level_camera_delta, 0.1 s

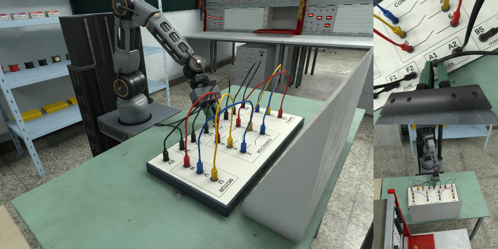R 75 360 752, 31 79 -53, -87 0 -50, 12. Base. Camera 431, -2 46 89, 100 5 0

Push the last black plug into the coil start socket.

R500515500500500500488 B500500500
